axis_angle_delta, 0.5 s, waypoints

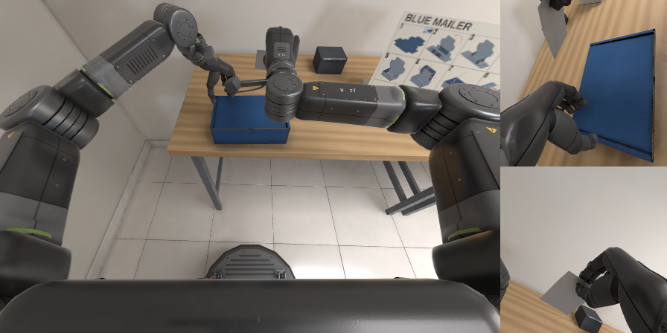R 611 -57 1106, 83 0 -56, 56 -6 83, 0, tips 15 42 123, 20 52 125, 4 52 124, -12 48 121, -27 50 109. L 595 89 982, -8 9 -99, -64 76 12, 52, tips 15 -14 124, 21 -80 125, 4 -80 125, -12 -81 122, -27 -83 109. Base. Head 0 55. Camera 90 0 1356, 53 0 -85, 0 -100 0

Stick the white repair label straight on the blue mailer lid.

right position: -3.9 3.6 -8.1; rotation: -0.03 -0.73 0.69 0.8; gripper: 0.1; thumb: 0.2 1.0 -0.4; index: 0.0 -1.0 -0.4; middle: 0.0 -0.5 -0.3; ring: 0.0 0.0 0.0; little: 0.0 0.0 0.0
left position: -0.1 0.0 0.1; rotation: 0.59 -0.65 -0.48 0.1; gripper: 5.2; thumb: 0.0 0.0 0.0; index: 0.0 -0.1 0.0; middle: 0.0 0.0 0.0; ring: 0.0 0.0 0.0; little: 0.0 0.1 0.0
base: 0.0 0.0 0.0
